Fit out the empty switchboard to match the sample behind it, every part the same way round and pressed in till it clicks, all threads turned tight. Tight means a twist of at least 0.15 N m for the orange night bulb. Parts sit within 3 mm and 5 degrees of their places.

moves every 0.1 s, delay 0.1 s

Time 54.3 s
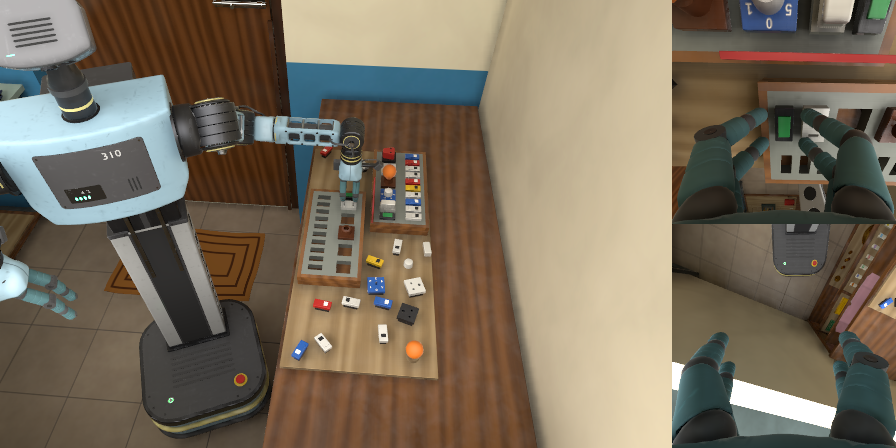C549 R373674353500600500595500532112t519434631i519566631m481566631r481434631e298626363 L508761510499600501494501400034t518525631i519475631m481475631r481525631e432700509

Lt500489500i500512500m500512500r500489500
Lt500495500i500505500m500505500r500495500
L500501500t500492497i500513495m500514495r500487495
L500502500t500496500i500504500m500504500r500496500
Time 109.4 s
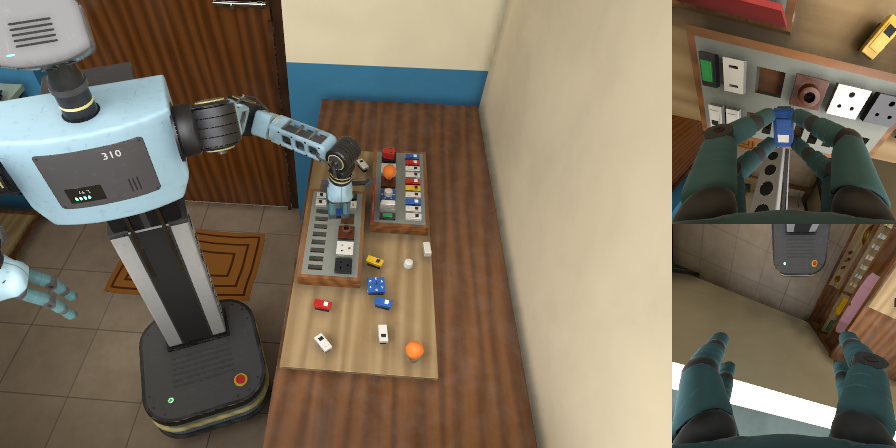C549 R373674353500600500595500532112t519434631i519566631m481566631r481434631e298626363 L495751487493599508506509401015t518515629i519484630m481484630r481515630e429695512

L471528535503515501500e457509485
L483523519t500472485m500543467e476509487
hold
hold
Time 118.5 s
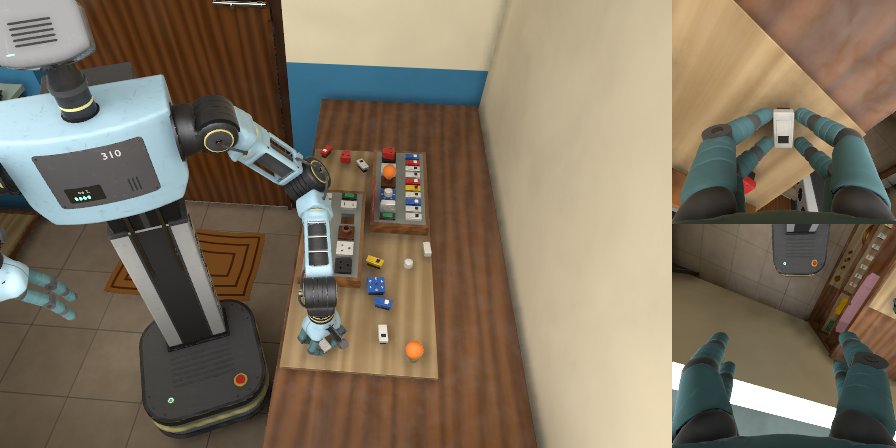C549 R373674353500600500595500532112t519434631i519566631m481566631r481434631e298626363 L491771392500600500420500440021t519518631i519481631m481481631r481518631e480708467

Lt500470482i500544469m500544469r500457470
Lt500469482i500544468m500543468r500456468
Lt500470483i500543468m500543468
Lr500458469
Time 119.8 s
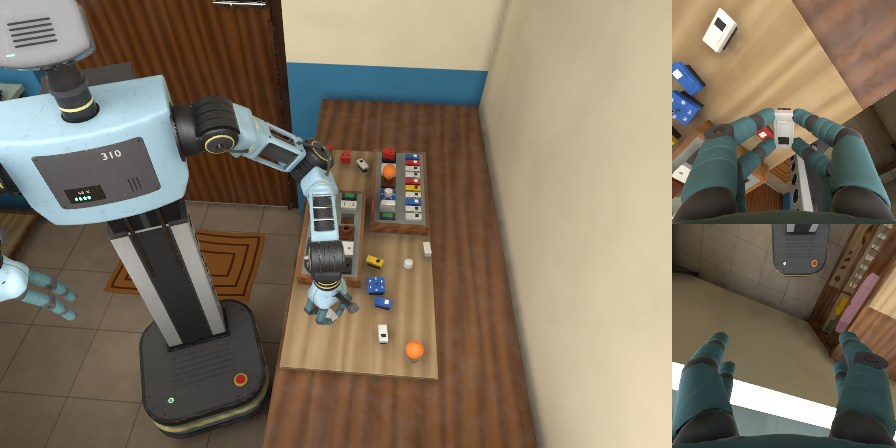C549 R373674353500600500595500532112t519434631i519566631m481566631r481434631e298626363 L497752408500600502433502426015t519515629i519484630m481484630r481515630e480701483

L526497581505480500500e467491551
L520499584505481499500e460491550
L512500586505482499500e455490548
L505501587505482499500e450488545
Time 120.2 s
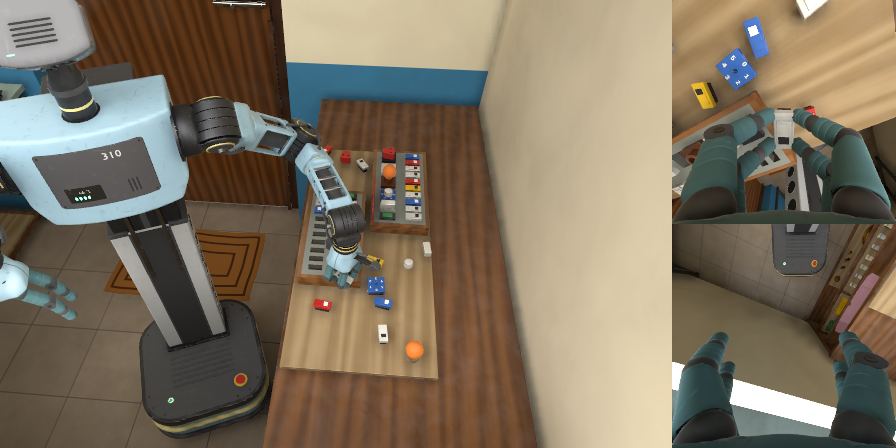C549 R373674353500600500595500532112t519434631i519566631m481566631r481434631e298626363 L504750429499600504448503415015t519515629i519484630m481484630r481515630e472699495

L497501588505483500500e445486542
L490501587504483500500e441484537
L481501585504483500500e432490528
L473502582504482500500e425494519
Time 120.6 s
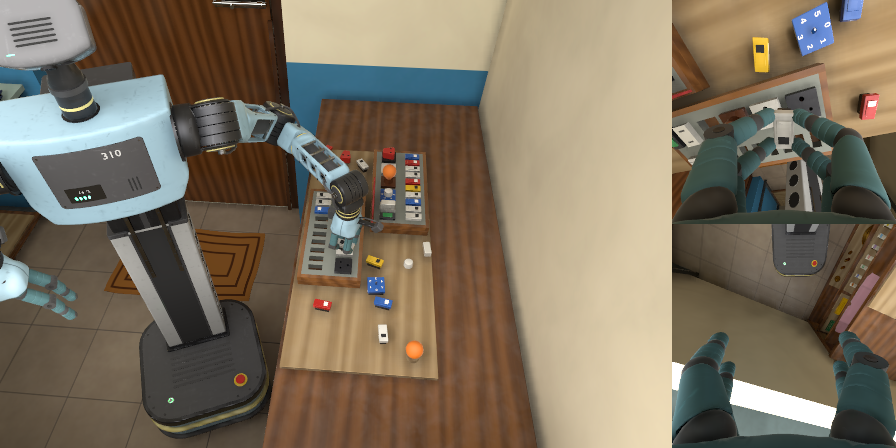C549 R373674353500600500595500532112t519434631i519566631m481566631r481434631e298626363 L504750456497600507465506407015t519515629i519484630m481484630r481515630e455696509

L465507578505481501500e420501507
L460513570505481501500e422504496
L464522553504485501500e436510487
L473526535503489501500e456510486
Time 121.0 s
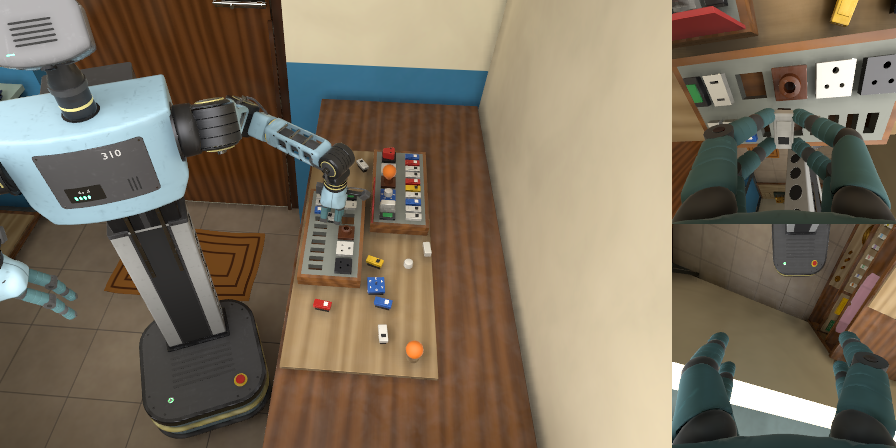C549 R373674353500600500595500532112t519434631i519566631m481566631r481434631e298626363 L493752482495599510486509401015t519515629i519484630m481484630r481515630e426696511

L484522518
L492514508
hold
hold
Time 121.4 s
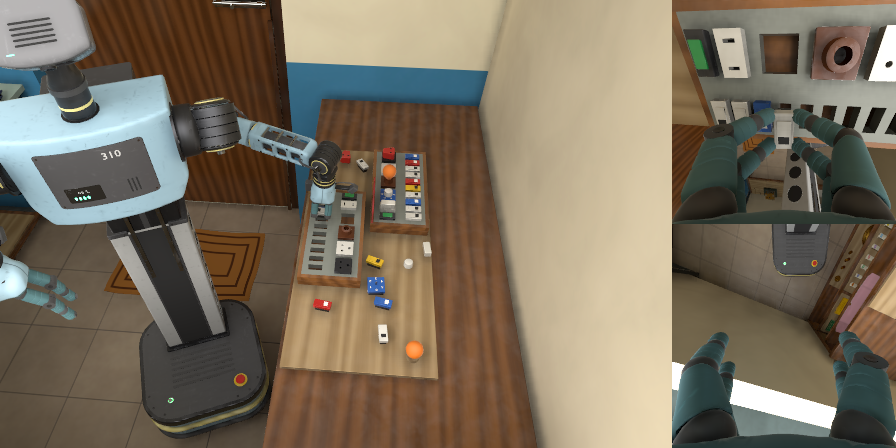C549 R373674353500600500595500532112t519434631i519566631m481566631r481434631e298626363 L488758488494599511493511401015t519515629i519484630m481484630r481515630e420698509

hold
Lt500472484i500543467m500543467
L500502500
L500505500
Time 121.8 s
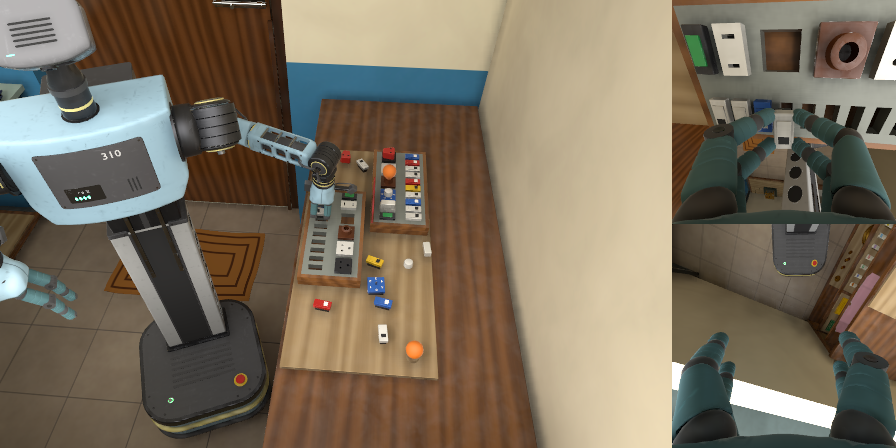C549 R373674353500600500595500532112t519434631i519566631m481566631r481434631e298626363 L487758488493599512493511401015t519515629i519484630m481484630r481515630e420698509

L500508500
L500509501
L501508500
L502506499
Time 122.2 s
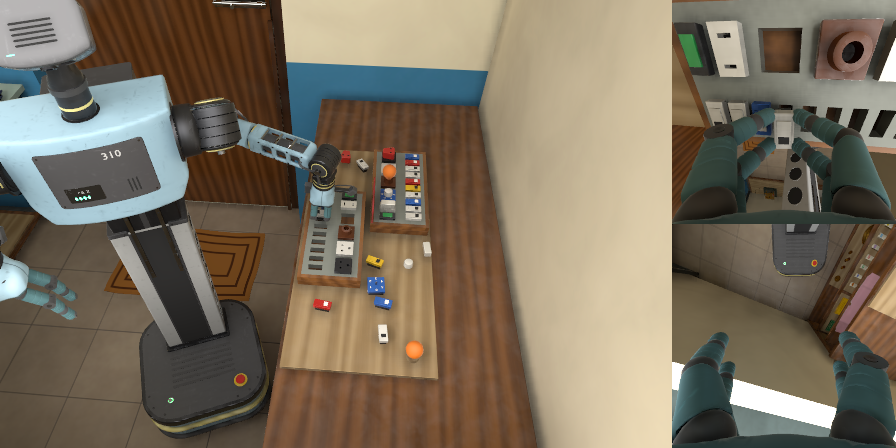C549 R373674353500600500595500532112t519434631i519566631m481566631r481434631e298626363 L487760488493599512493511401015t519515629i519484630m481484630r481515630e420698508

L502504497
L501503498497500498500
L500502500494500497500
L499503502491500495500
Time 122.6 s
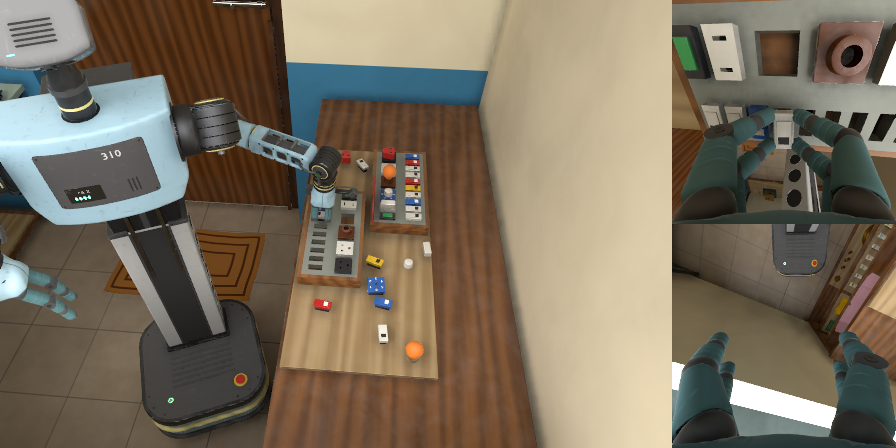C549 R373674353500600500595500532112t519434631i519566631m481566631r481434631e298626363 L488761488494599511493510401015t519515629i519484630m481484630r481515630e420698508

L499503503490500495500
L499503503
L499503502496500498500
hold
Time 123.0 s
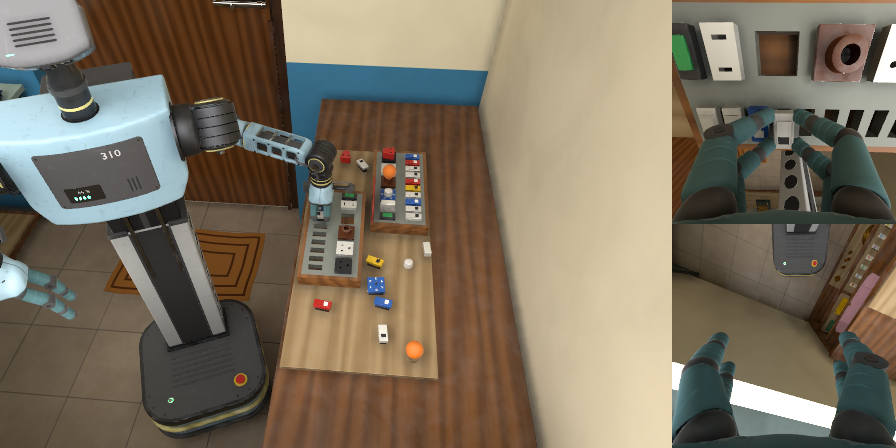C549 R373674353500600500595500532112t519434631i519566631m481566631r481434631e298626363 L488762489499600501493501400015t519515629i519484630m481484630r481515630e415697507

hold
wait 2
L500500500t500478490i500535478m500535478r500465479
Lt500492497i500513495m500513495r500487495
Lt500501500i500499500m500499500r500501500
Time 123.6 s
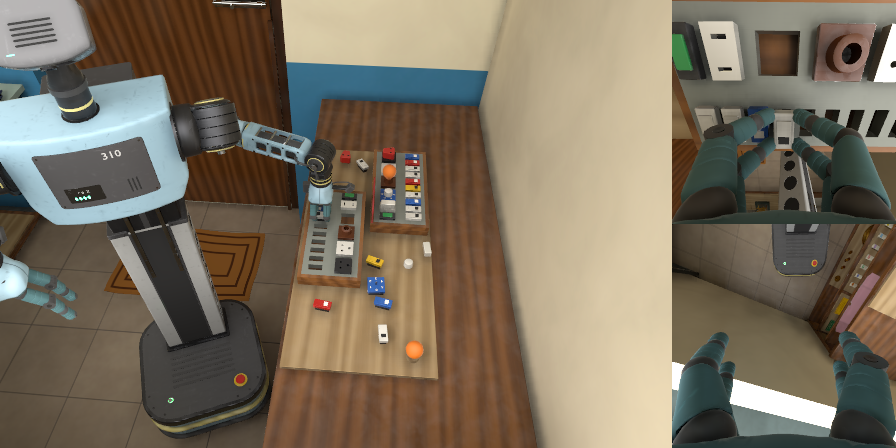C549 R373674353500600500595500532112t519434631i519566631m481566631r481434631e298626363 L488762489499600501493501400015t519515629i519484630m481484630r481515630e415697507

Lt500503500i500497500m500497500r500503500
Lt500504500i500495500m500495500r500505500
Lt500507500i500492500m500492500r500507500
Lt500507501i500490501m500491501r500507501
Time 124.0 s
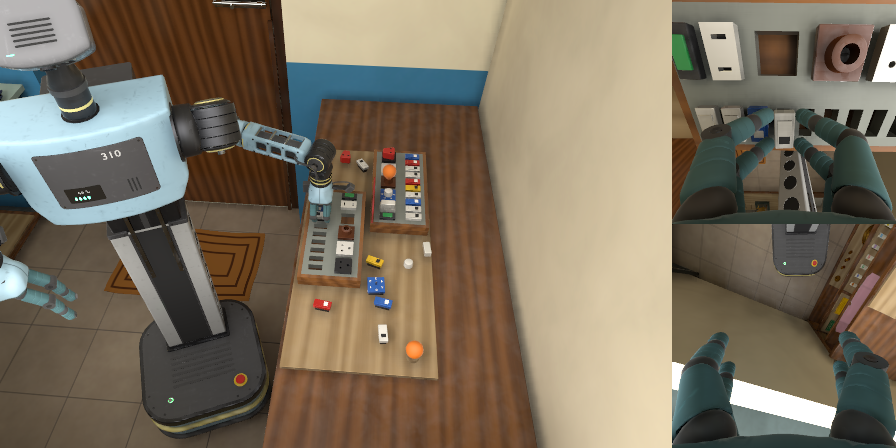C549 R373674353500600500595500532112t519434631i519566631m481566631r481434631e298626363 L488762488499600501493501400022t519520630i519481630m481481630r481520630e415697507

Lt500504501i500490501m500492501r500505501
L499500502t500502501i500490501m500491501
L499494503i500490501m500491501e496500498
L499489503499500499500t500495501i500500502m500501502r500494500e494502496
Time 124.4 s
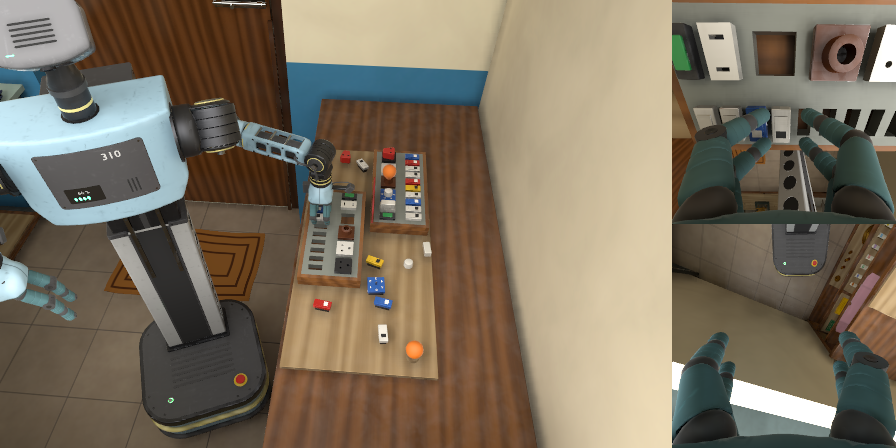C549 R373674353500600500595500532112t519434631i519566631m481566631r481434631e298626363 L488761488499600501493501400032t519525631i519477630m481477630r481525631e415697507

L499490502t500488500i500509501m500510501r500488500e494503495
Lt500488500r500488500
L499499500500500500500t500494500i500513500m500512500r500493500
Lt500495500i500506500m500506500r500494500
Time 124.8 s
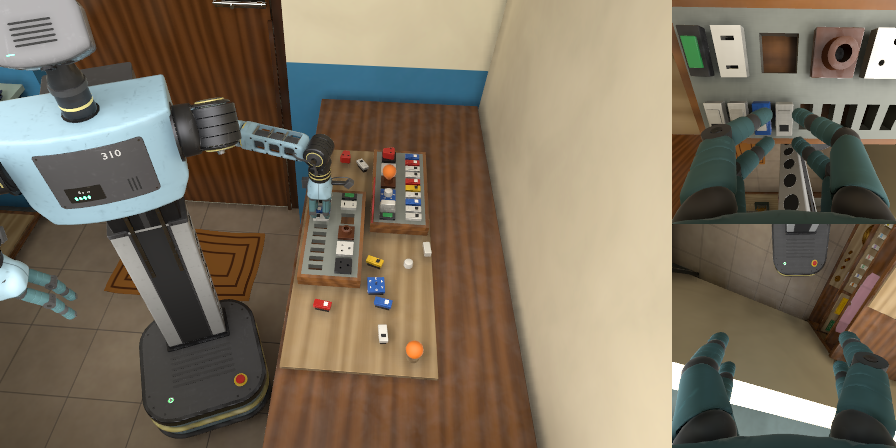C549 R373674353500600500595500532112t519434631i519566631m481566631r481434631e298626363 L487758489500600500493500400015t519514631i519483631m481484631r481515631e413697506

L500503500i500506500m500505500
Lt500495499i500505498m500506498r500494498
L500503500t500490496i500514494m500515494r500486494
L500504500t500501500i500501500m500501500r500501500
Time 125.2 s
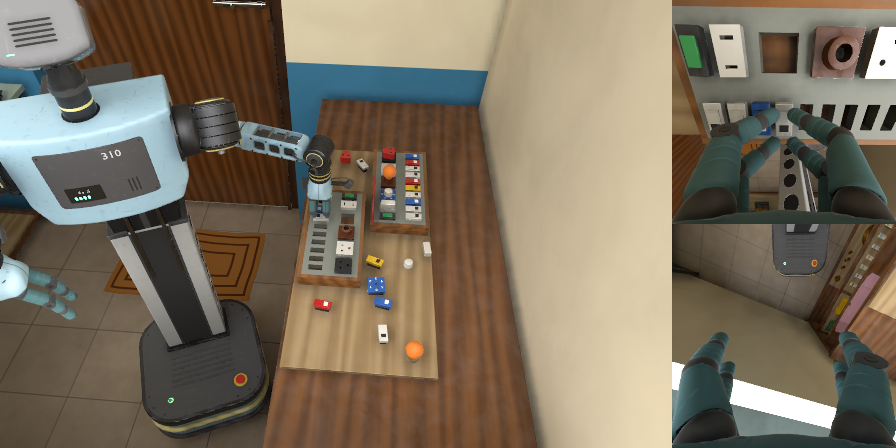C549 R373674353500600500595500532112t519434631i519566631m481566631r481434631e298626363 L487759489500600500493500400001t519508630i519491630m481492630r481508630e413698506

L500511500t500503501m500497501r500503501
L500518500
L500519500r500502501
L500516500
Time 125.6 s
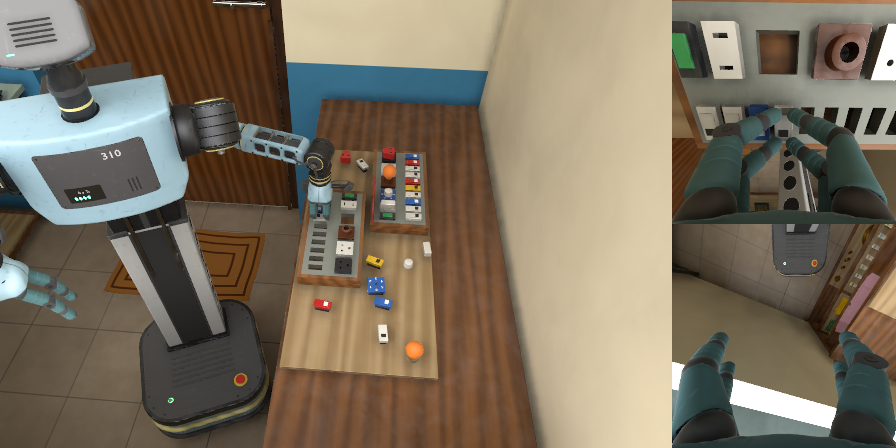C549 R373674353500600500595500532112t519434631i519566631m481566631r481434631e298626363 L487762489500600500493500400004t519511631i519490630m481491630r481510630e413698506

L500515500m500498501
Li500498502m500497502r500501501
Li500497502
Lm500496503
hold
Li500496503
L500512500t500504500i500491503m500490503r500506501
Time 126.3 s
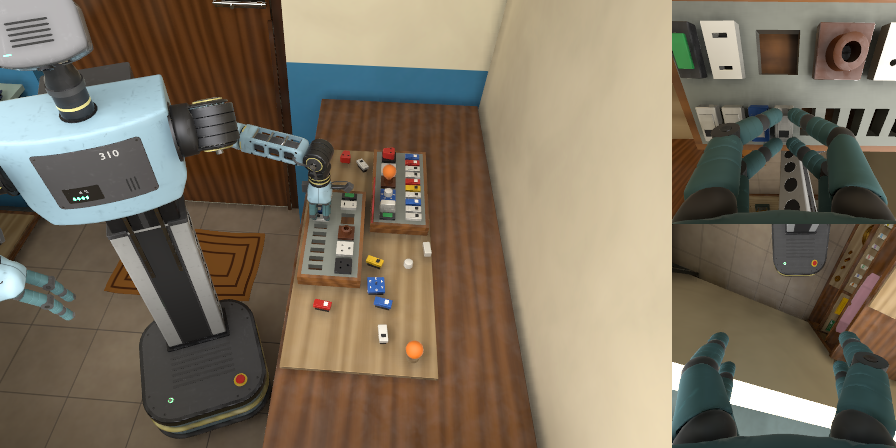C549 R372674353500600500595500532112t519434631i519566631m481566631r481434631e298626363 L487762489501600501493501400004t519511631i519491630m481491630r481511631e414698506

L500502500t500505500i500490503m500489503r500507501
L500491503499499501500t500508500i500486503m500485503r500511501
L503484516499495501500t500513500i500476502m500475502r500518500e498495503
L505481532500489500500i500481501m500482501r500511500e497500498
L505484553500482500500t500507500i500493499m500493499e497503495
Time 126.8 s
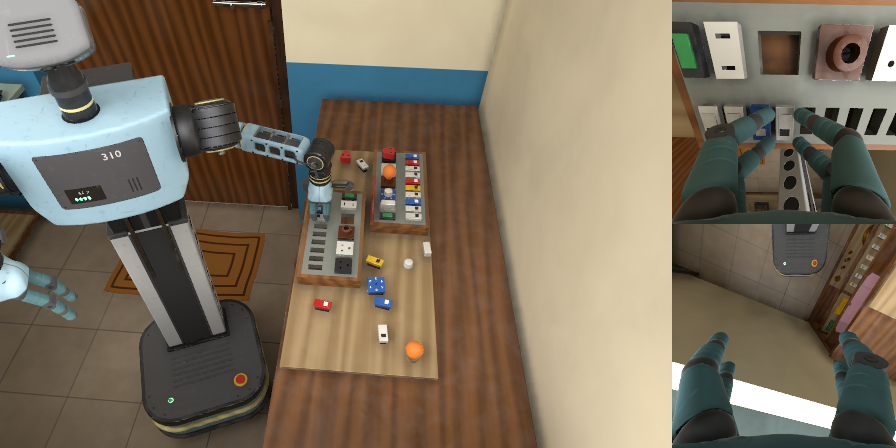C549 R374674353500600500595500532112t519434631i519566631m481566631r481434631e298626363 L488759491500600500496500400031t519522631i519475632m481474632r481523631e413698506

L504490569500475500500t500502500i500502499m500502499r500501500e499502498
L502495581500470500500m500504499e502499502
L501498587500467500500m500503500e507504500
L500500590501466500500m500502500e514504502
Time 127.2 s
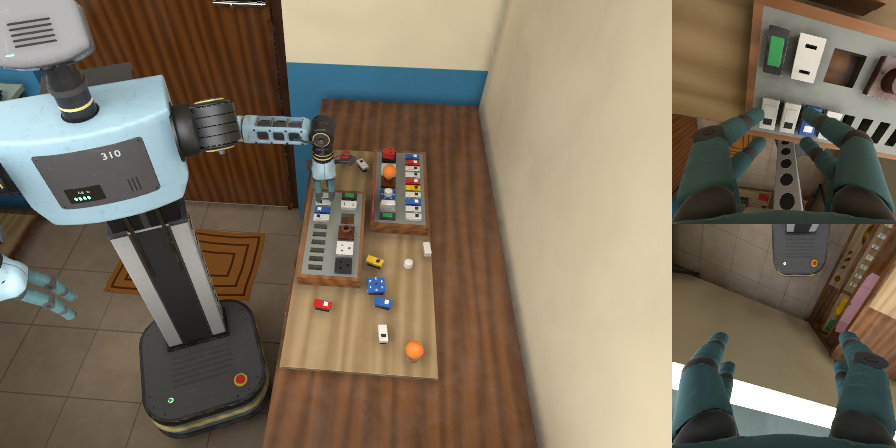C549 R373674353500600500595500532112t519434631i519566631m481566631r481434631e298626363 L489756509500600500518500402038t519526631i519472631m481472631r481527631e413698506

L500501590501466500500e521501506
L501501589501466500500e527495512
L502501589502466500500e534490516
L503503589502467500500e541486518
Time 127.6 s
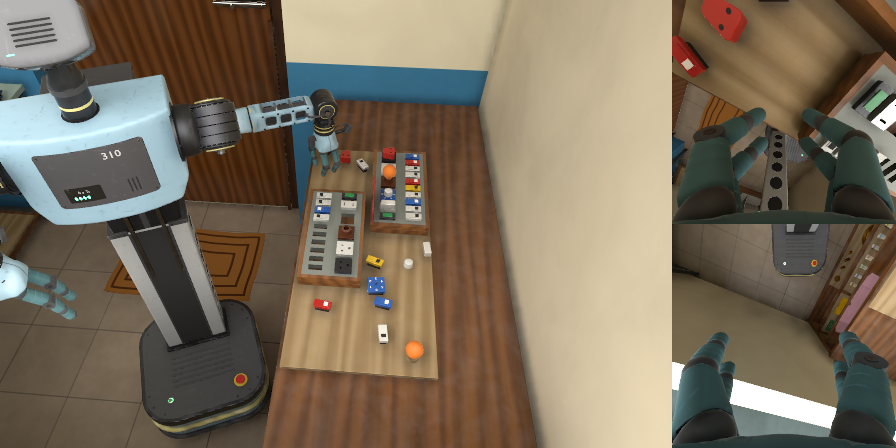C549 R373674353500600500595500532112t519434631i519566631m481566631r481434631e298626363 L489756537499600499552499414037t519526631i519473631m481474631r481527631e419698508

L503506587502468500500e548482518
L503511571502474499500e547484514
L502515552502481499500
L501513530503488500500
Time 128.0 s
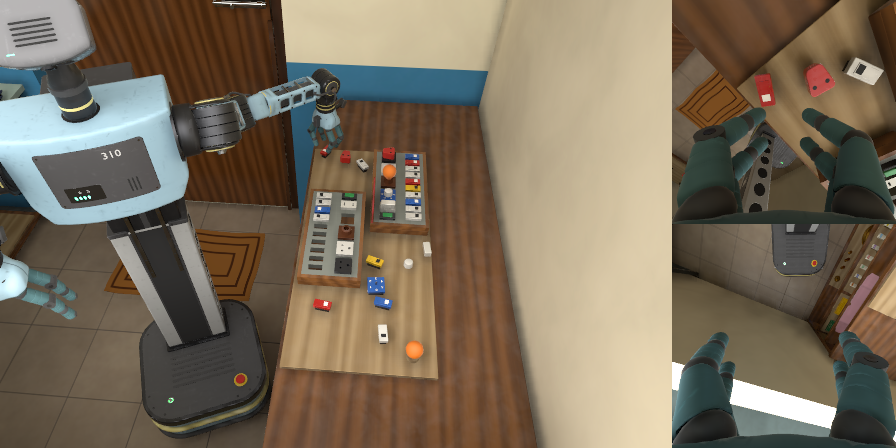C549 R373674353500600500595500532112t519434631i519566631m481566631r481434631e298626363 L489758566500600498579499439037t519526631i519473631m481474631r481527631e437693514

L500508515
hold
hold
hold
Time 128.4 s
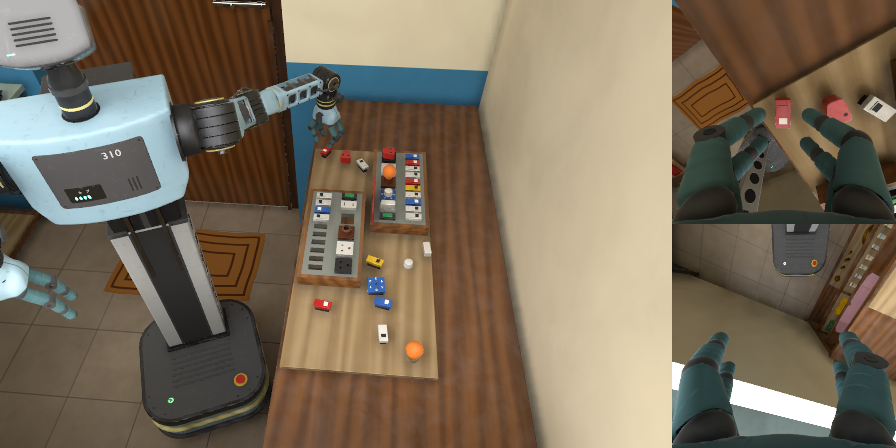C549 R373674353500600500595500532112t519434631i519566631m481566631r481434631e298626363 L489760571500600500584500446037t519526631i519473631m481474631r481527631e440692515

hold
L499518500500499500500
L498532499500498500500
L498535498
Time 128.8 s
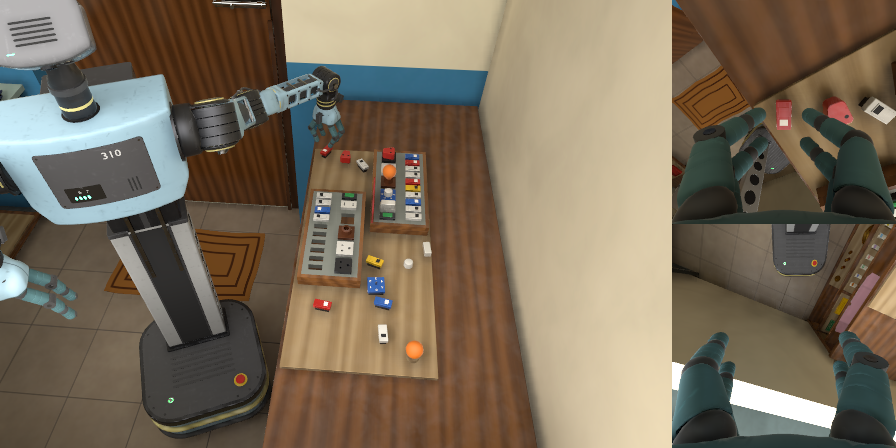C549 R373674353500600500595500532112t519434631i519566631m481566631r481434631e298626363 L489761571500600500584500446037t519526631i519473631m481474631r481527631e440692515

L498527499500498500500
L499516500
Lt500494500i500506500m500506500r500494500
Lt500488500i500512500m500512500r500488500
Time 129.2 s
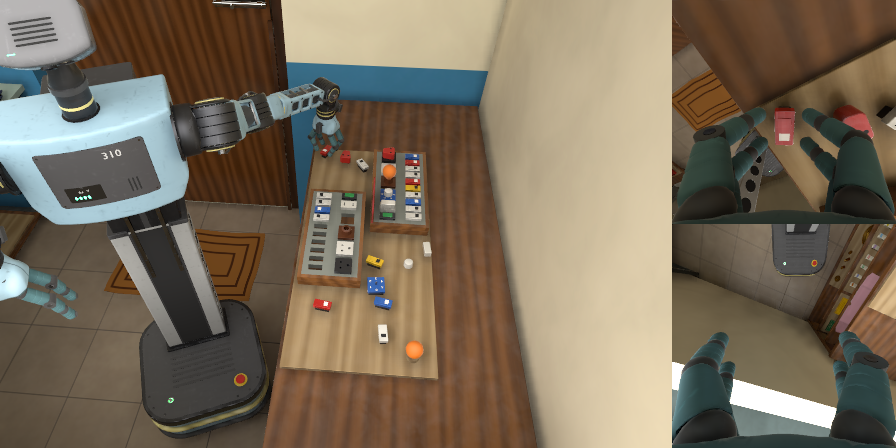C549 R373674353500600500595500532112t519434631i519566631m481566631r481434631e298626363 L489770571500600500585500447037t519526631i519473631m481474631r481527631e444693513

L500501500t500491500i500509500m500509500r500491500
Lt500492498i500514496m500514496r500486496
Lt500481492i500530485m500530485r500470485
Lt500471483i500543470m500542470r500458470
